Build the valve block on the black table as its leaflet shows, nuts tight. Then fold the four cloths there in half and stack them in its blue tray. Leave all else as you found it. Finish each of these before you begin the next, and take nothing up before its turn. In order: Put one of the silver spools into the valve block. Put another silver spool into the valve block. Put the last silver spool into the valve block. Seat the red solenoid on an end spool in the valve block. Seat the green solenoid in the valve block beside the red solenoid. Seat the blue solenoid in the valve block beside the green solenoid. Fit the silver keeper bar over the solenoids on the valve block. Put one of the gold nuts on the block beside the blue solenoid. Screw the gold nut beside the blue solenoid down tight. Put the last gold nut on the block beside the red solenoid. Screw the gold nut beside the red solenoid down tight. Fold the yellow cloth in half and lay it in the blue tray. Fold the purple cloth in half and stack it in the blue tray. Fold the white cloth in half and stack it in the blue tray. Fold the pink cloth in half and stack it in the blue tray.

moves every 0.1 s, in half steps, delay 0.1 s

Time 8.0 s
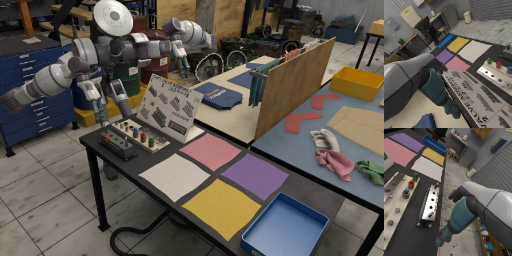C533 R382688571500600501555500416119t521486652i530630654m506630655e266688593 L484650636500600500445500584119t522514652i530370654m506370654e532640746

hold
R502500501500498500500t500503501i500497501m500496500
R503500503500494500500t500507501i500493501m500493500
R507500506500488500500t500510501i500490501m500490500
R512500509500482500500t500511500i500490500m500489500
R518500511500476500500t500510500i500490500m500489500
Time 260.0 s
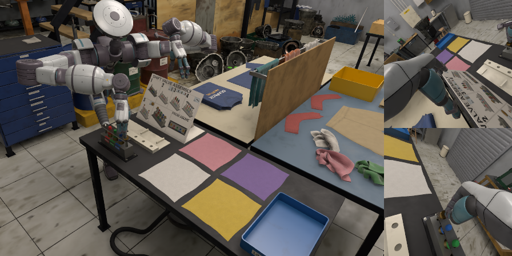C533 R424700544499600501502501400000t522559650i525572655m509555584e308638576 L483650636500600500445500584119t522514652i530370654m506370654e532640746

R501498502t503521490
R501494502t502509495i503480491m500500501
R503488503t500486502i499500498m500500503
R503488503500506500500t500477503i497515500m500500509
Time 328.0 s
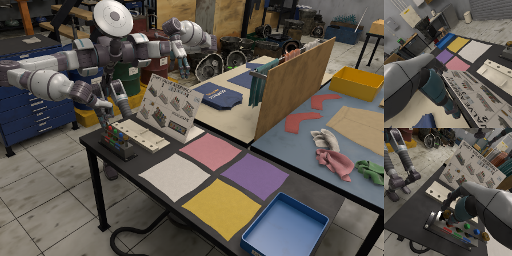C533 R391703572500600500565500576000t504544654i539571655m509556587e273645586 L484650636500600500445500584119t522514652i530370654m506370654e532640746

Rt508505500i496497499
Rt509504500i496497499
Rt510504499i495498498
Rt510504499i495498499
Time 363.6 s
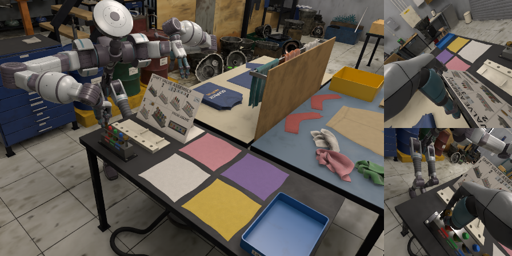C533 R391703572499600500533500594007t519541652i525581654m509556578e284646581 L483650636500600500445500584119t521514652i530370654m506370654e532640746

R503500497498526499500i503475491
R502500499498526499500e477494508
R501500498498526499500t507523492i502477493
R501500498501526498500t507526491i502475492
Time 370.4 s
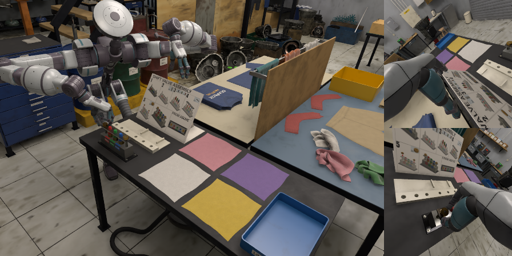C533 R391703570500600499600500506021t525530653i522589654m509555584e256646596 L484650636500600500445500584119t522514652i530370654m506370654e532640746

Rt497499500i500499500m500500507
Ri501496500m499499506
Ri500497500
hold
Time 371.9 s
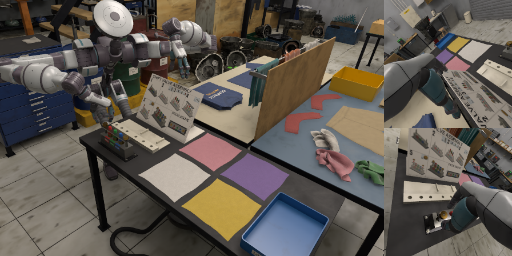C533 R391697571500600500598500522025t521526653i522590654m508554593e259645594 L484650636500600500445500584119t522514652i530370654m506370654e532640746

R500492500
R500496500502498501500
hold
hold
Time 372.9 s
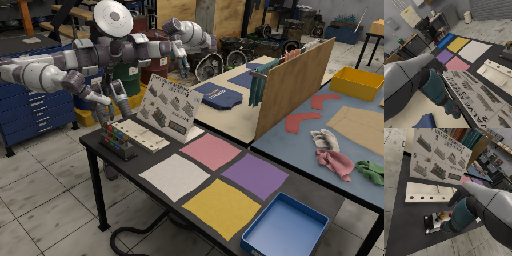C533 R391696571499600501597500526043t521515655i523603657m508554611e260645593 L484650636500600500445500584119t522514652i530370654m506370654e532640746

Rt500483497i506517497m500553519
Rm500527501
Rt500497499m500514499
Rt501500500i500499500m500502500
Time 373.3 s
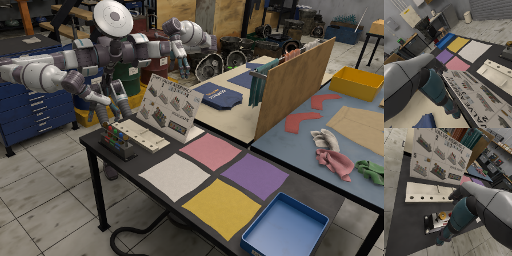C533 R391696571499600501597500526118t521487652i530628654m506622655e260645593 L484650636500600500445500584119t522514652i530370654m506370654e532640746

R500500500500498500500t500504501i500496501m500493501
R500502500500494500500t500507501i500493500m500488500
R500502500500490500500t500510501i500494499m500489500
R500500500500484500500t500510501i500494499m500490500
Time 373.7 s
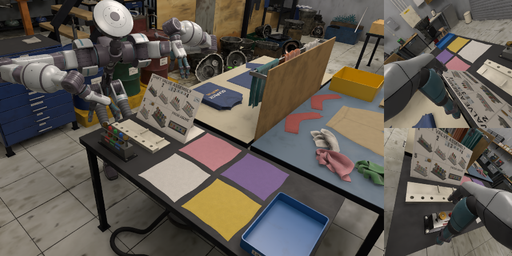C533 R391696571499600501596500527110t522491653i530622656m506620655e260645593 L484650636500600500445500584119t522514652i530370654m506370654e532640746

R499498502500478500500t500510500i500493499m500490500e515496492
R499500502500474500500t500511500i500492500m500489500
R499502502500472500500t500510500i500490500m500489500
R500500500500470500500t500510500i500490500m500489500
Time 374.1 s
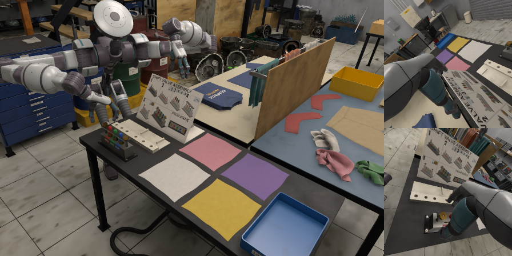C533 R391696572500600500591500541085t522504654i530612655m506607655e262644592 L484650636500600500445500584119t522514652i530370654m506370654e532640746

R498502499500470500500t500510500i500489500m500489500
R499500502499470502500t500509500i500489500m500495500e526492486
R499502502499472502500t500509500i500489500m500495500
R499500502499472502500t500509500i500495500
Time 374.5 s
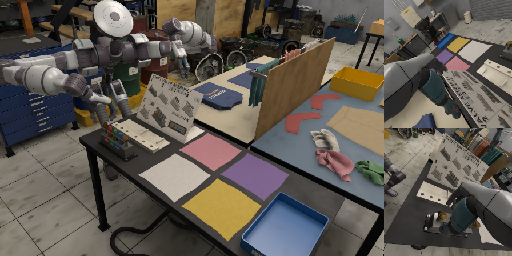C533 R390696572500600500581500559060t522516654i530599655m506594655e267645589 L483650636500600500445500584119t522514652i530370654m506370654e532640745

R500500500500472500500t500503500i500496500
R500500500500470500500t500503500
R500502500502470501500i500497500m500499500
R500502500501470502500t500508499i500494499m500497499e528494487
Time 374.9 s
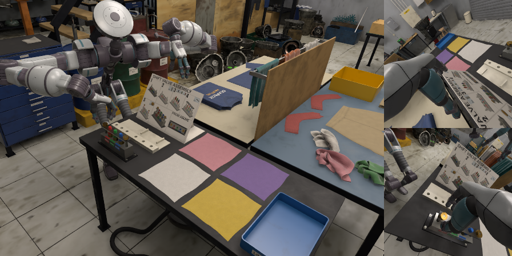C533 R390696572500600499567500574048t522523654i530592655m506591655e271644587 L483650636500600500445500584119t522514652i530370654m506370654e532640745

R500502500499472502500t500502500i500499500m500499500
R499502502499472502500i500502500m500501500
R499504502500472500500t500497500
R500502500500470500500
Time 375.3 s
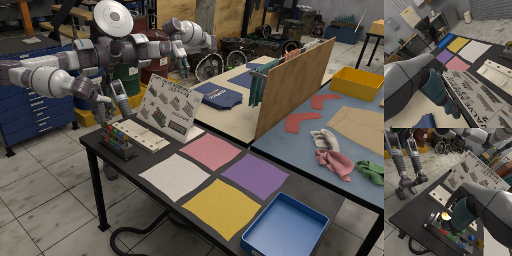C533 R390696572500600500551500586043t522527653i530590655m506590654e277644584 L484650636500600500445500584119t522514652i530370654m506370654e532640745

R500502500500470500500t500499500e532494488
R500502500499470502500
R500502500499472502500
R500504500499472502500
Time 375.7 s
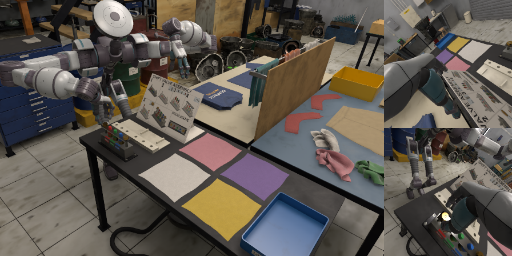C533 R390697572500600500532500595046t521525653i530591655m506591654e282643582 L484650636500600500445500584119t522514652i530370654m506370654e532640745

R500506500500478500500
R502510501500488500500
R500512500500496500500
R500512500499498502500
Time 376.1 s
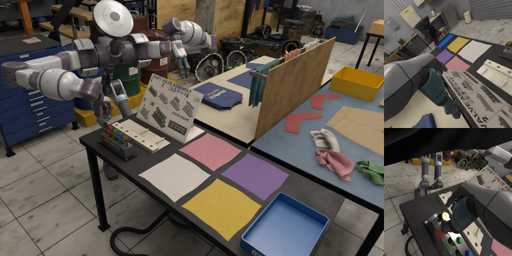C533 R390698572500600500517500599046t521525653i530591655m506591654e286644580 L484650636500600500445500584119t522514652i530370654m506370654e532640746

R498512499
R500512500500498500500e502496499
R500512500
R500512500
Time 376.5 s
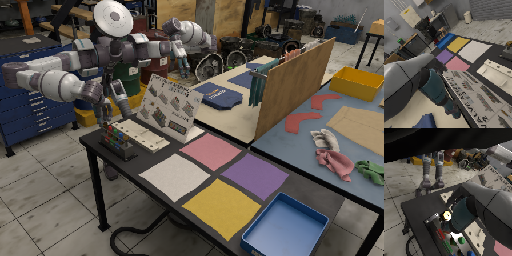C533 R390701572500600500516500599046t521525653i530591655m506591654e287645580 L484650636500600500445500584119t522514652i530370654m506370654e532640746

R500512500
R500512500
R500508500
hold
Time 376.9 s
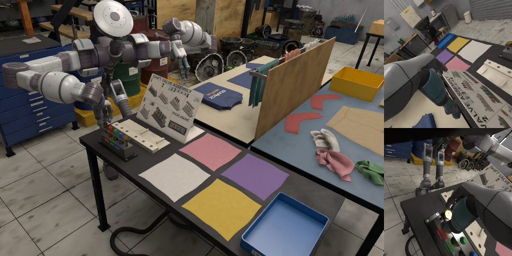C533 R390703572500600500515500599046t521525653i530591655m506591654e287645580 L484650636500600500445500584119t522514652i530370654m506370654e532640746

hold
Rt500502500i500499500m500499500
Rt500505500i500496500m500496500
Rt500506500i500495500m500495500
Rt500505500i500495500m500495500
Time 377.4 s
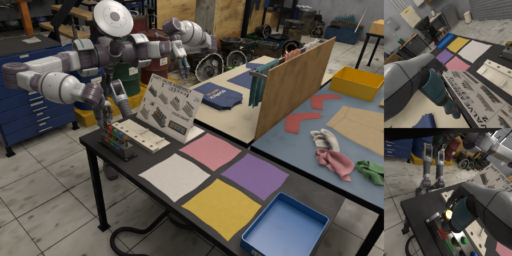C533 R390703572500600500515500599041t522528653i530589655m506589654e287645580 L484650636500600500445500584119t522514652i530370654m506370654e532640746

Rt500504500i500495500m500495500
Rt500504500i500495500m500495500
Rt500504500i500495500m500495500
Rt500504500i500495500m500495500
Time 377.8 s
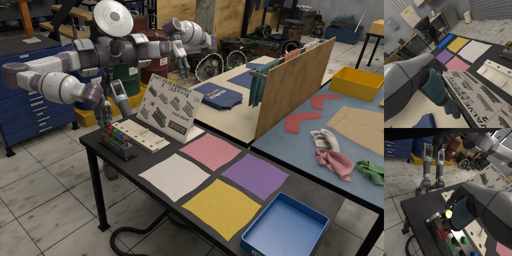C533 R390703572500600500515500599029t522533653i530583655m506582654e287645580 L484650636500600500445500584119t522514652i530370654m506370654e532640746

Rt500504500i500495500m500495500
Rt500505500i500495500m500498500
Rt499505500i500495500m500501500
Rt500503499i500498499m500498499
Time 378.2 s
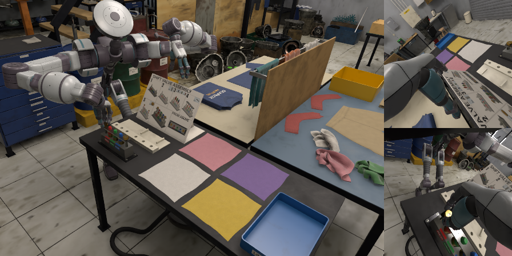C533 R390703572500600500515500599021t522537654i530577655m506579655e287645580 L484650636500600500445500584119t522514652i530370654m506370654e532640746

Rt501513496i500492497m500494498
Rt502520493i500487495m500491497
hold
Rt502520493i499487496m501491497
Rt502523492i499486495m501490496
Rt503526491i499485495m501489496
Rt503527490i499484494
Rt502522493i499487496m501490497
Rt502520494i499489497m501491497
Rt502519494i499490497m500492497
hold
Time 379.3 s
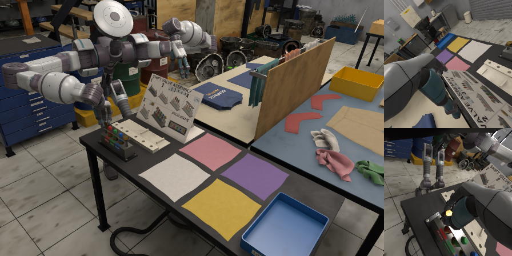C533 R390703572500600500515500599016t522539653i530574654m505578655e287646580 L483650636500600500445500584119t522514652i530370654m506370654e532640746

hold
R502500501500508500500t502523492i499487495m501491496
R502500501500516500500t503527490i499484494m501489496
R502500501500520500500t503531488i499482493m501488495
R502500501500520500500t504531488
R502500501498520499500
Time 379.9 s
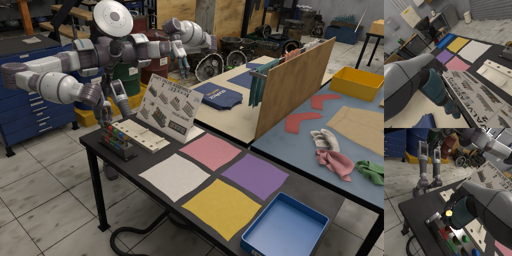C533 R390703572500600500523500597015t521540653i531573654m505578655e285646581 L483650636500600500445500584119t522514652i530370654m506370654e532640746

R502500501498520499500
R502498501500522500500e481496507
R504500501501522498500
R504500501501520498500
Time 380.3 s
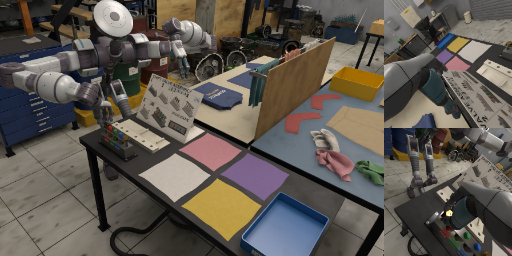C533 R390703573499600500536500593015t520540653i531572654m505578655e281646582 L483650636500600500445500584119t522514652i530370654m506370654e532640746

R504500499498520499500
R507498498500522500500t501527489i499488494m501486494
R507498498500522500500
R507500498501522498500
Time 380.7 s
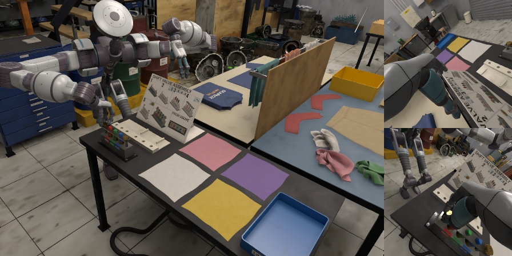C533 R389703573499600500549501587011t524542652i531570653m505578655e277646584 L483650636500600500445500584119t522514652i530370654m506370654e532640746

R507498498499520498500
R507498498498516499500i499490496e486494507
R507498498498512499500
R507498496500510500500
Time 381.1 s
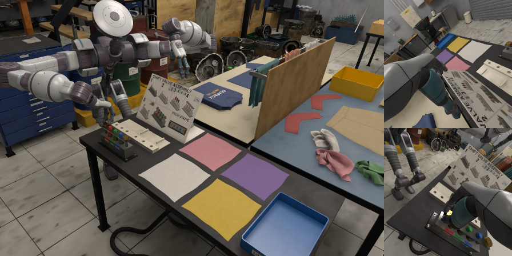C533 R389703573500600500559500581011t522542652i531568652m506579655e273647585 L483650636500600500445500584119t522514652i530370654m506370654e532640746

R507500496500510500500
R509500496500510500500
hold
R507500496498506499500i498492497m501484493
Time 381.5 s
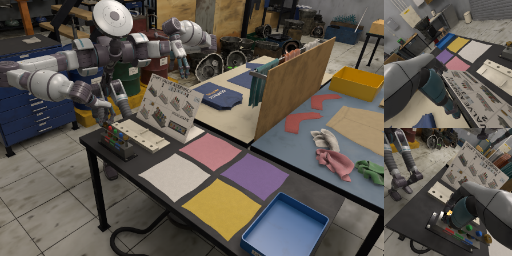C533 R389703573499600500563500577011t522542652i531568652m506579655e272647586 L483650636500600500445500584119t522514652i530370654m506370654e532640746

hold
hold
hold
hold
R502502499500500500500
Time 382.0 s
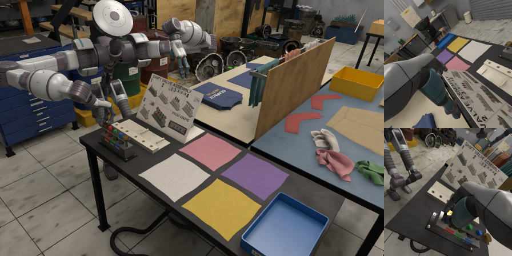C533 R389703574500600499564501577012t521542652i530568652m506580655e271647586 L483650636500600500445500584119t522514652i530370654m506370654e532640746

hold
hold
hold
R500500500500500500500
hold
